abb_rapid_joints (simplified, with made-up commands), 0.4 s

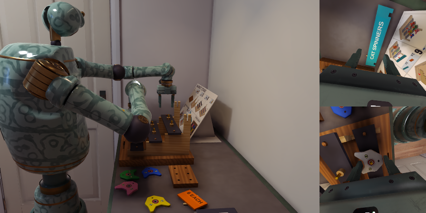R joints 62 11 -72 108 116 -140 -121, 354 -1 104, -1 -1 -100, -99 13 1, 61. L joints 81 38 -69 58 113 -117 -38, 589 348 152, 0 0 -100, 100 -9 0, 63. Torso joints 395. Base. Camera 202 -1038 504, 24 94 -24, 97 -24 2
T_ROB_R: MoveAbsJ [61.8,11.3,-72.2,108.3,115.6,-139.7,-121.3], v10, fine, tool0;
T_ROB_R: g_MoveTo 61.3;
T_ROB_L: MoveAbsJ [81.1,37.6,-69.1,58.3,113.5,-116.8,-38.0], v10, fine, tool0;
T_ROB_L: g_MoveTo 63.4;
Set_torso [394.8];
Set_base [0.0,0.0,0.0];

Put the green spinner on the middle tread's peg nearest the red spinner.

T_ROB_R: MoveAbsJ [63.8,11.8,-72.6,109.5,117.8,-139.5,-120.0], v20, fine, tool0;
T_ROB_R: g_MoveTo 67.3;
T_ROB_L: MoveAbsJ [81.1,37.7,-69.1,58.4,113.5,-116.8,-38.0], v10, fine, tool0;
Set_base [-0.1,0.0,0.0];
